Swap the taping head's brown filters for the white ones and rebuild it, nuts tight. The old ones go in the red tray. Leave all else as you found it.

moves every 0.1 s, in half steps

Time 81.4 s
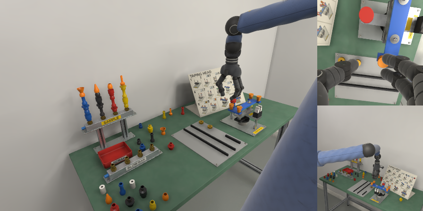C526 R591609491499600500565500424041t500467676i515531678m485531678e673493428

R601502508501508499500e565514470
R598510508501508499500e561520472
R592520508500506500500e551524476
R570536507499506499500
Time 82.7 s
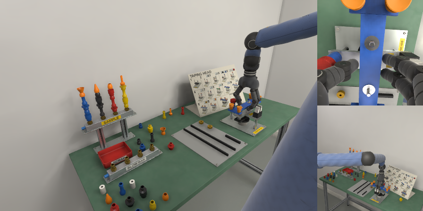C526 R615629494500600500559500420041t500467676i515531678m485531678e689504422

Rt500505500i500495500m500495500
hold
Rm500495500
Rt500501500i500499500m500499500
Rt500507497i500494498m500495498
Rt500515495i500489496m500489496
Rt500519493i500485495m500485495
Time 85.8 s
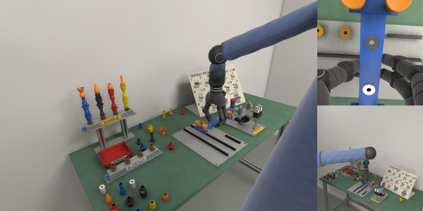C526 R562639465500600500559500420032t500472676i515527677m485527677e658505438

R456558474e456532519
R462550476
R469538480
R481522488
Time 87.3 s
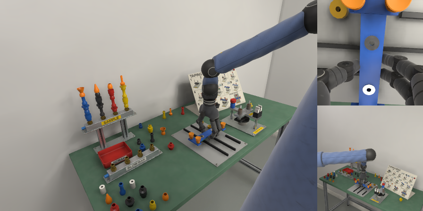C526 R554653461500600500559500420032t500472676i515527677m485527677e648513442

R497514497
R500514497
R500510497
R500504497
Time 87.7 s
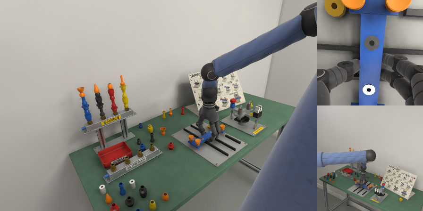C526 R554656461500600500559500420032t500473676i515527677m485527677e647516442

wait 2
Rt500509497i500492498m500493498
Rt500501500i500499500m500499500
Rt500498500i500502500m500501500
R500494497t500498500i500503500m500503500
R500480497m500502500
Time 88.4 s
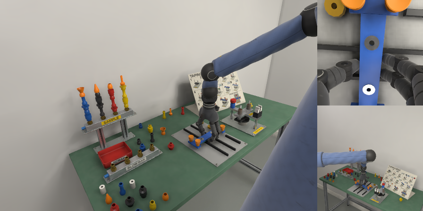C526 R554656461500600500559500420037t500470676i515530678m485530678e647516442

R500462497t500499500
R500446497
R503438500t500499500e510464492
R520432508t500499500m500501500
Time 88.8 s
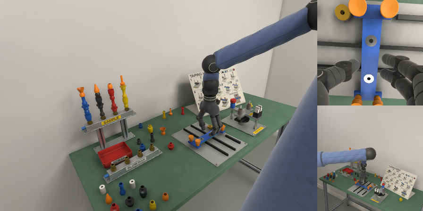C526 R555645461499600501559501420039t500469676i515530678m485530678e649510441

R539428519t500498500i500501500
R559434530
R572442536
R578446539e562480473
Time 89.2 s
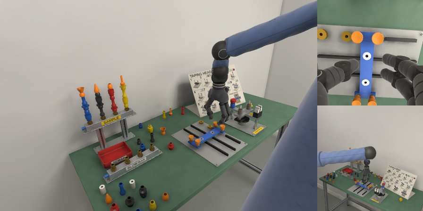C526 R568632468499600500559501420041t500467676i515531678m485531678e662503436

R578446539e555474472
R577448537
R575448539
R578448539
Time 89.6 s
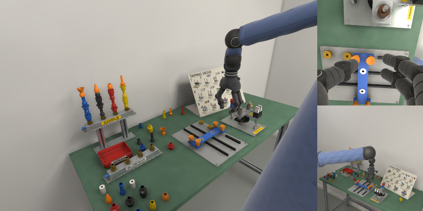C526 R585621477499600500560501420041t500467676i515531678m485531678e675499429

R578450539
R577458537e539490476
R571466535e533492479
R556480527e523500486
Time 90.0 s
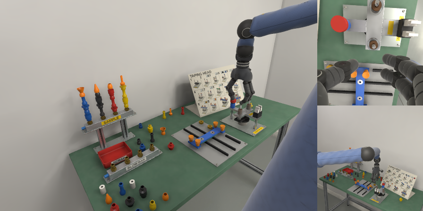C526 R602613486499600500559501420041t500467676i515531678m485531678e685496423

R541496521
R523522510
R509544502
R501560499
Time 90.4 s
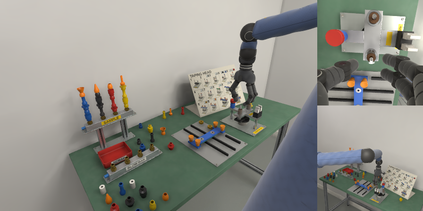C526 R606620488500600500559500420041t500467676i515531678m485531678e687499422

R500566497
R500556497e489524512
R498538496
R497516497
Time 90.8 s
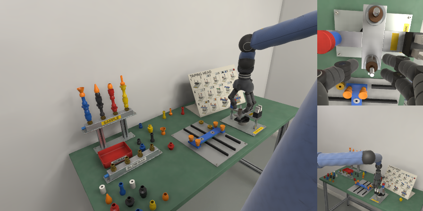C526 R606631488500600500559500420041t500467676i515531678m485531678e685503424

hold
hold
hold
Rt500504500i500496500m500496500
hold
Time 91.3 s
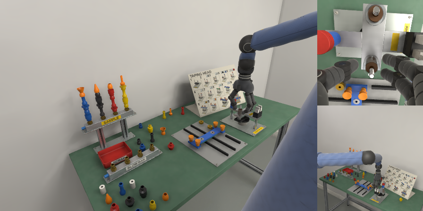C526 R606631488500600500559500420041t500467676i515531678m485531678e686504424

Ri500496500m500496500
Rt500504500i500496500m500496500
Ri500496500m500496500
Rt500504500i500496500m500496500
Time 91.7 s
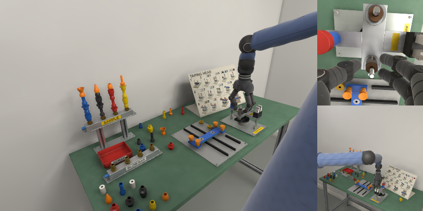C526 R606631488500600500559500420030t500473676i515526678m485526678e686504425

Rt500504500i500496500m500496500
Ri500496500m500496500
Rt500499500i500496500m500501500
Ri500496500m500501500
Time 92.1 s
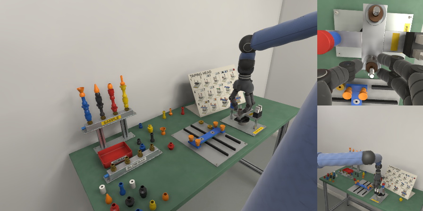C526 R606631488500600500559500420025t500475676i515521678m485523678e686504425

Ri500496500
Ri500496500
Rt500502500i500499500m500498500
Rt500504499i500499499m500497499
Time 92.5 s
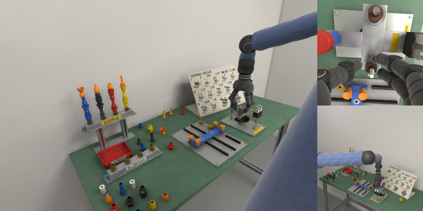C526 R606631488500600500559500420025t500474676i515519678m485524678e686504425

R498486496
R498466496i500498499
R500448497t500503499i500497499m500497499
R500442497t500504499
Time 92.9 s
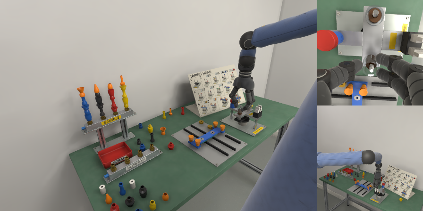C526 R606626488500600500559500420023t500475676i515519677m485523678e687502423

R498442496t500505499i500497499m500496499
R498442496
R493448493i500497499e494478497
R486464482
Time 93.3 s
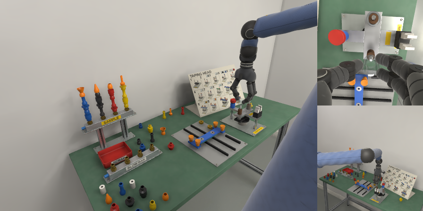C526 R606615488500600501559501420022t500476676i515519677m485523677e688497421

R474484469i500496499
R465510455m500495499
R458532443
R449546432
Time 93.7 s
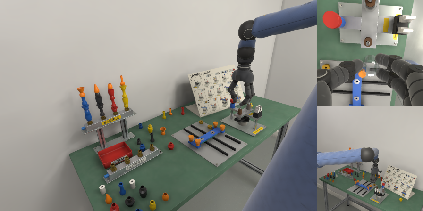C526 R599616479500600500559500420022t500476676i515518677m485522678e687498422

R444550428t500505498e478518518
R441552425e473518521
R441552425t500506498i500496499m500495499e468522523
R444554425t500507498e468524523
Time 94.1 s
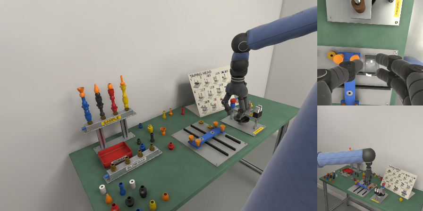C526 R587628464501600501559500419022t500476676i515518677m485522678e680501427

R444554425i500495498m500494498
R443554426
R446554429
R449554434
